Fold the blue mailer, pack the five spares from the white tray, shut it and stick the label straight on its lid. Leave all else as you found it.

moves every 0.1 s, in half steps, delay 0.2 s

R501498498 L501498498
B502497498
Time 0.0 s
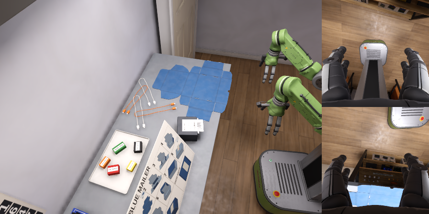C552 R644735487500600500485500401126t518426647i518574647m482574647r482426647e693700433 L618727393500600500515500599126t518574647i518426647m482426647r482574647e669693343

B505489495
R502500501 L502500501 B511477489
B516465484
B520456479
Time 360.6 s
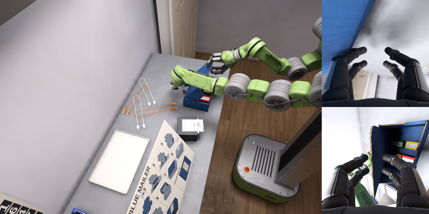C552 R554700470428564526560577478030t518477647i518523647m482523646r482477647e664703457 L511744482504586551403517480039t519528647i518473646m482472646r482528646e574679410

hold
hold
hold
L505498498
hold
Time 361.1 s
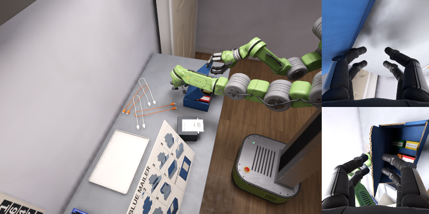C552 R555700470428564526560577478030t518477647i518523647m482523646r482477647e664703457 L511744481504586551403517480040t519528647i518472647m482472646r482528646e574679410

Li500499500
L503498497
hold
Rt500506500i500495500m500495500r500506500
Li500499499
Rt500506500i500495500r500506500
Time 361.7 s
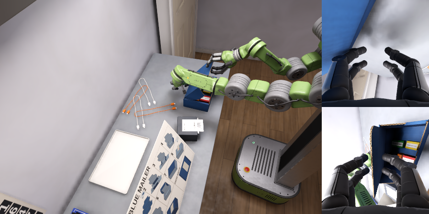C552 R555700470428564526560577478029t518478647i518522647m482523646r482478647e664703457 L511744481504586551403517480040t519528647i518472647m482472646r482528646e574679409

Rt500506500i500495500m500495500r500506500
Rt500506500i500495500m500495500r500506500 Li500498500
Rt500506500i500495500m500495500r500506500
Rt500506500i500495500m500495500r500506500
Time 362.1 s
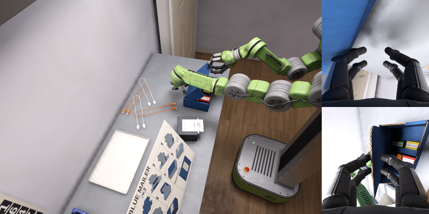C552 R555700470428564526560577478014t518486647i518516647m482517647r482485647e664703457 L511744481504586551403517480040t519528647i518472646m482472646r482528646e574679409

Rt500506500i500495500m500495500r500506500
Rt500501500i500495500m500495500r500506500 Li500498501
Ri500495500m500495500r500506499
Ri500495500m500495500r500502499
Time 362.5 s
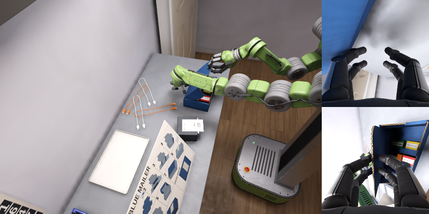C552 R555700470428564526560577478003t518492647i518511647m482511647r482491647e664703457 L511744481504586551403517480040t519528647i518472646m482472646r482528646e574679409

Ri500499500m500495500
Rt500506498i500493497m500494497r500509496
Rt500514493i500482490m500483490r500521489
Rt500521488i500471482m500473482r500532481
Rt500522488i500469481m500470481r500534479
R508504497504500510500t500521488m500471482r500533479
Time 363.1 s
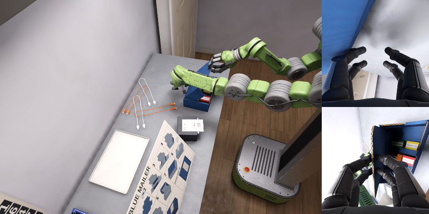C552 R555700470428564526560577478000t518493646i518507646m482507646r482493647e664703457 L511744481504586551403517480041t519528647i518471647m482472646r482528646e574679409

R518512493511502526500
R524520489514502539500 Li500501500
R524522490516502544500
R518524493516502546500
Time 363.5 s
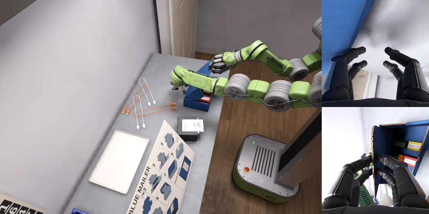C552 R556701469421554530550584481000t518494646i518507646m482506645r482494646e674709457 L511744481504586551403517480041t519528647i518471647m482472646r482528646e575679409

R515526495517500546500
R512528496518500545500i500471482m500472483
R507528499518500545500
R503532499518500545500
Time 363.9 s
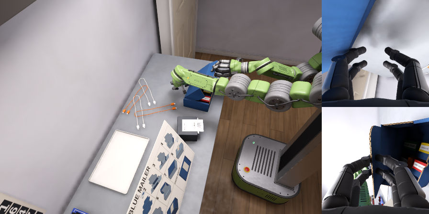C552 R560705468409523535521597492000t518493646i518506646m482506645r482493647e690717460 L512744481504586551403516480040t519528647i518472647m482472646r482528646e574679409

R500538500518500545500
R496542500514500539500 Li500498500
R491546501511498526500
R483546504506498516500i500472483m500474484 Li500496500
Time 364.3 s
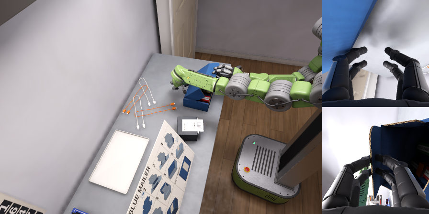C552 R561710468407490536490599504000t518493646i518506645m482506645r482493647e694725461 L511744481504586551403516480037t519528647i518475647m482472646r482528646e574679409

R478544506 Li500494500
R478534506
Ri500470481m500471482 Li500493500
R496512500t500519490i500469480m500469481 Li500492501
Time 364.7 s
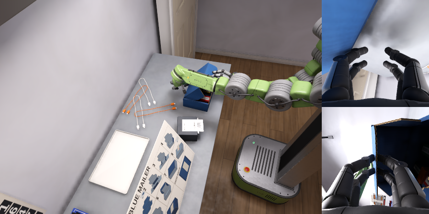C552 R558718468409478535479598508000t518494645i518507647m482508646r482494646e691728460 L511744481504586551403516480037t519528647i518476646m482472646r482528646e574679409

hold
Li500491501
Rt500490499i500505499m500505499r500494502 Li500491501
Rt500487502r500491503 Li500490501
Rt500480505i500505499r500489503
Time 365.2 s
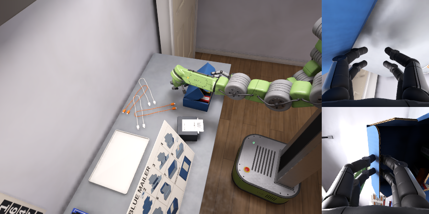C552 R557718469409477534479597508000t518495645i518508647m482508647r482494646e690728460 L511744481504586551403516480037t519528647i518475646m482472646r482528646e574679409

Rt500480504i500506499m500506499r500491503 Li500491501
Rt500480503i500508501m500508501r500500501
Rt500479501i500509501m500509501r500508499
Rt500479500i500510502m500510502
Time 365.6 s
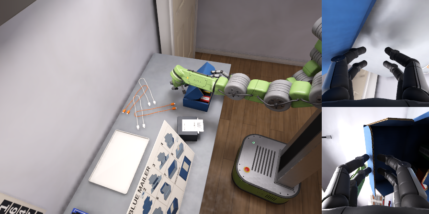C552 R557719469409479534480598507024t518473649i518513645m482514645r482480650e690728460 L511744481504586551403517480041t519528647i518471647m482472646r482528646e574679409

Rt500479498i500510501m500510501
Rt500482498i500509501m500510501 Li500495500
Rt500487498i500509500m500509500
Rt500491499i500508500
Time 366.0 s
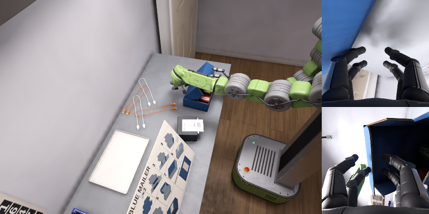C552 R557719469409479534480598507061t518447649i518524647m482525647r482482650e690728460 L511744481504586551403517480042t519528647i518470647m482472646r482528646e574679409

Rt500493499i500506500m500504500 Li500496500
Rt500494500
R500502500496502490500t500494499 Li500496501
R501502503488502471500t500494499 Li500496501
